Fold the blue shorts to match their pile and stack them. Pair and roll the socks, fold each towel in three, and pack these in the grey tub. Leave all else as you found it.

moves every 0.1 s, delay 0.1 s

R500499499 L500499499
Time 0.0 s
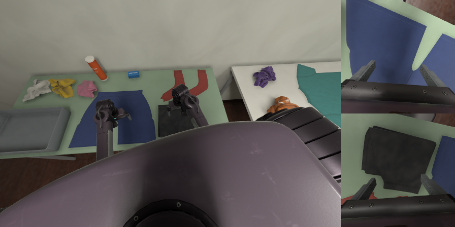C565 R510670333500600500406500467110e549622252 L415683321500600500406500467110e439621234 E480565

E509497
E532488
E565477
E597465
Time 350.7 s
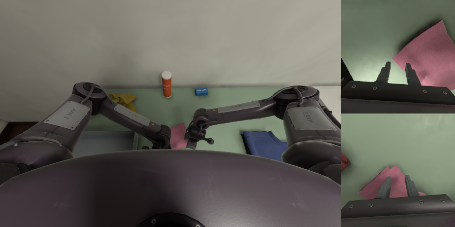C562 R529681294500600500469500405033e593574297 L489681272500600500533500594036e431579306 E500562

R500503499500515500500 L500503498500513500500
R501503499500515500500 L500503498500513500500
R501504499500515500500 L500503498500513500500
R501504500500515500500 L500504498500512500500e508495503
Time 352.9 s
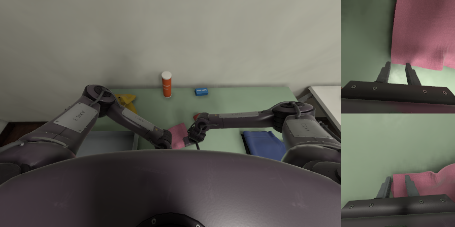C562 R531690294500600500404500471033e596583289 L489690271500600501587500549036e435581305 E500562

hold
hold
hold
R500503499 L499503499e496504498
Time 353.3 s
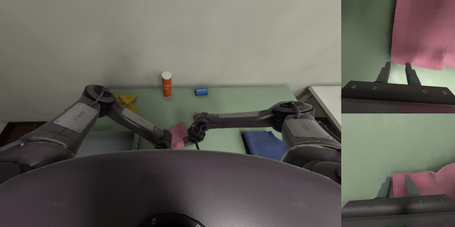C562 R530690294500600500404500471033e596583289 L489690271500600501587500549036e435581305 E500562

R500506499500501499500 L499506499e493507496
R500507499 L499507498499500499500e492508495
R500506499 L500506499e493507495
R500504498 L499504499500500500497
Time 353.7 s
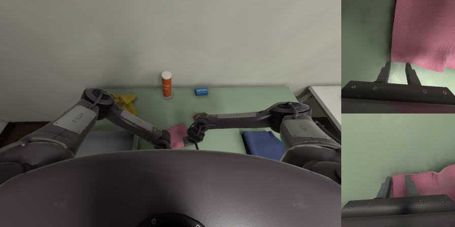C562 R531693294500600500404500472033e595584289 L489693271500600500587500549036e432585303 E500562

hold
hold
hold
hold
hold
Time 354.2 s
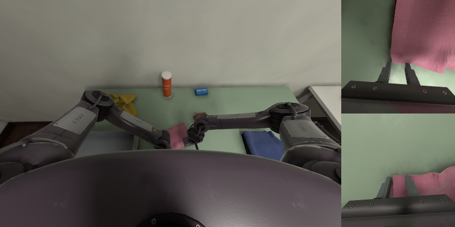C562 R530693294500600500404500472033e595585289 L489693271500600500587500549033e432585303 E500562

L500500499
R499500499 L500502499
R499501499
L499502499
L499503499
R500500499 L499503499
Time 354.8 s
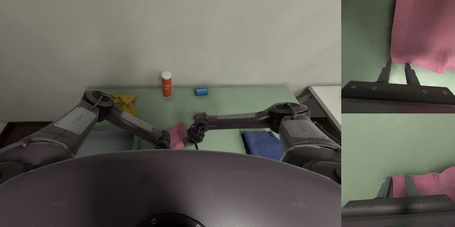C562 R530694294500600500404500472033e595585289 L489694271500600500587500549033e432586302 E500562

L499503499
hold
hold
R499500500500500500490 L499502499499500500490
R499501500500500500490 L499502499499500500490
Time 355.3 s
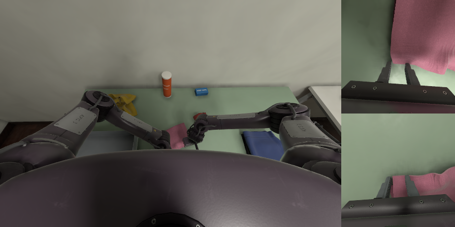C562 R530694294500600500404500472033e595585289 L489694271500600500587499549033e432586303 E500562

R500500499500500500490 L499502499500500500490
R500500499
hold
R499501499500500500490 L499502499499500501490
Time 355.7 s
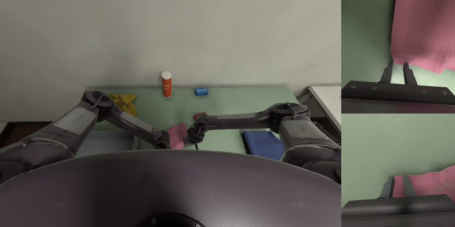C562 R530694294500600500404500472024e594585289 L489694271501600500587499549023e432586303 E500562

R499501499500500500490 L499502499499500501490
R499501499500500500490 L499502499500500500490
L499502499500500500490
R500501499500500500490
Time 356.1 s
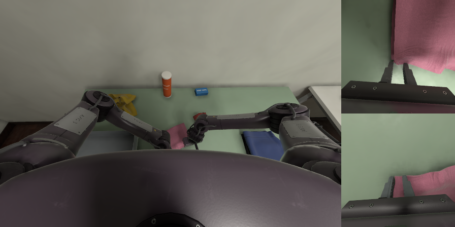C562 R530694294500600500404500472015e594585289 L489694271500600500587500549014e432586303 E500562

R500501500500500500492 L499502499500500500493
R500501500500500499494 L498502499500500500493
L498501499500500500493
hold
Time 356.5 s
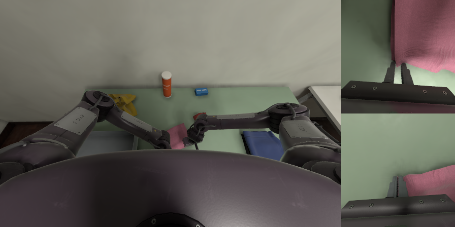C562 R530694294500600500404500472002e594585289 L489694271500600500587499549014e432586303 E500562

L499502499
hold
hold
hold
hold
L499502499
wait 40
R499494501500497500500 L498495502499500500500
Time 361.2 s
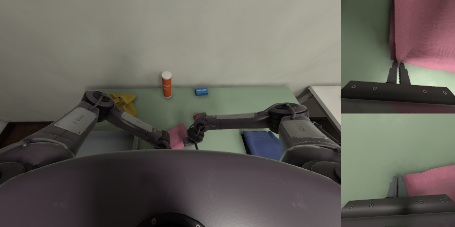C562 R530694294500600500404500472002e594585289 L489694271500600500587499549005e432586303 E500562

R497485503500493500500 L496486505499501500500
R495476507501490501500 L494477509
R495471509501490500500 L492471512500502500500
R494472510500492500500 L491471513500503500500
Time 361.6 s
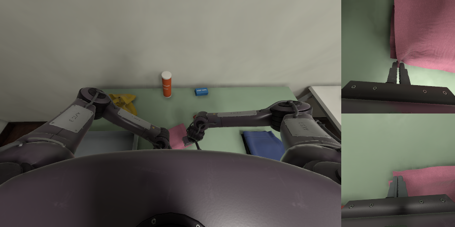C562 R529687296500600500408500462001e595581291 L487687274500600500588500548005e428580305 E500562

R496483506500496500500 L494483508
R498494502 L498495502
hold
R500499499 L500499499
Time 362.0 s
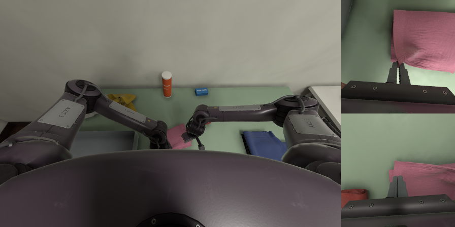C562 R528681298500600500410500457001e595579292 L486681277500600499589500546005e426576306 E500562

hold
hold
R500503496500504500537
R501506492500508500500
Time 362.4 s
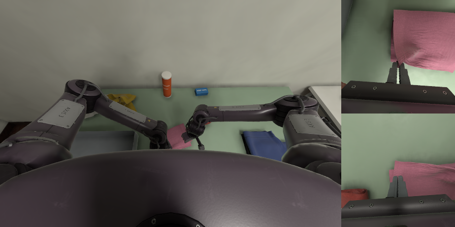C562 R528681298500600500409500457001e595579292 L486681277500600499589500546005e426576306 E500562

R502509489500510500500
R502511489500511500500
R502513491500510500500
R501514493500507500500
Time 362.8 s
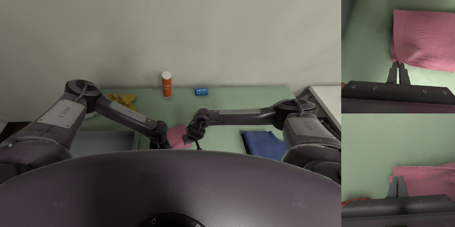C562 R529685294500600500404500472016e596583289 L486681277500600499589500546005e426576306 E500562

R500515495500504500500
R500515497500503500500
R500511498
R500508498
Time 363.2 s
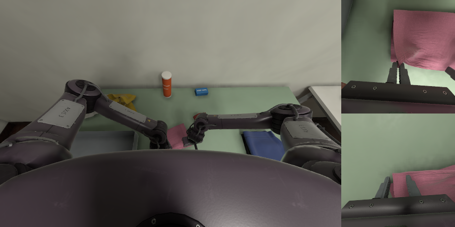C562 R529692293500600500402500478038e595586288 L486681277500600499589500546005e426576306 E500562

R499504499
hold
hold
hold
hold
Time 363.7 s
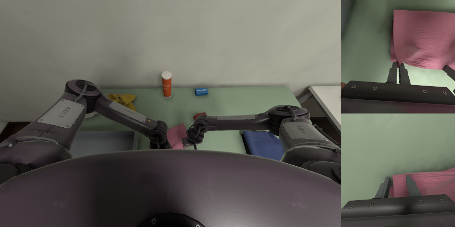C562 R529693293500600500402500478038e595586287 L486681277500600499589500546005e426576306 E500562

R500501499
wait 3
R500501499
hold
hold
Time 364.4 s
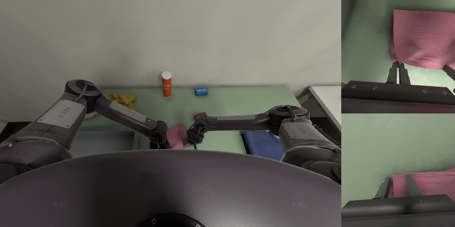C562 R529694293499600500402499478038e595587287 L486681277500600499589500546005e426576306 E500562

hold
R500500499500500499462
hold
hold
R500501499500500500500
